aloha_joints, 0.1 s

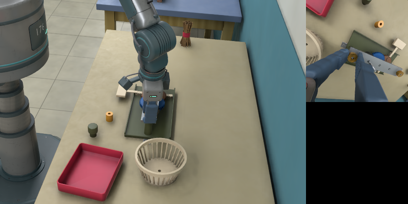R joints 32 63 77 11 48 -52, 574 -304 81, -3 19 -98, -20 96 19, 23. Torso joints 256. Camera 656 -1173 771, -7 80 -60, 99 12 5
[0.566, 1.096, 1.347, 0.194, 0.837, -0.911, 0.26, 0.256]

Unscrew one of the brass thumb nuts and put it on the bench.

[0.539, 1.109, 1.313, 0.072, 0.898, -1.325, 0.00, 0.256]
